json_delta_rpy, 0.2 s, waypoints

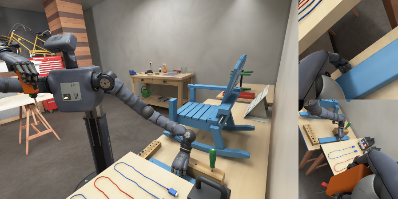R 347 -34 583, 0 0 -100, -1 100 0, 37, tips 19 20 124, 20 71 125, 4 73 126, -12 63 121, -28 67 109. L 321 623 23, 0 0 -100, -81 59 0, 72, tips 15 -3 124, 24 -90 125, 7 -90 125, -10 -40 66, -21 -39 60. Base. Camera 959 557 664, -95 -9 -30, -7 99 -7

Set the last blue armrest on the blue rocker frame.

{"right": {"position": {"x": 0.0, "y": 0.2, "z": 1.0}, "grip": 0.23, "thumb": {"thumb_x": -2.0, "thumb_y": 31.0, "thumb_z": -9.1}, "index": {"index_x": -0.1, "index_y": -15.9, "index_z": -4.0}, "middle": {"middle_x": 1.3, "middle_y": -12.5, "middle_z": -4.3}, "ring": {"ring_x": -0.2, "ring_y": -2.2, "ring_z": -0.9}, "little": {"little_x": 0.1, "little_y": -0.1, "little_z": 0.0}}, "left": {"position": {"x": 0.1, "y": -0.6, "z": -0.3}, "thumb": {"thumb_x": 0.1, "thumb_y": -0.1, "thumb_z": 0.0}, "index": {"index_x": 0.0, "index_y": 0.0, "index_z": -0.1}, "middle": {"middle_x": -0.1, "middle_y": -0.1, "middle_z": 0.0}, "little": {"little_x": 0.3, "little_y": -0.1, "little_z": 0.1}}}
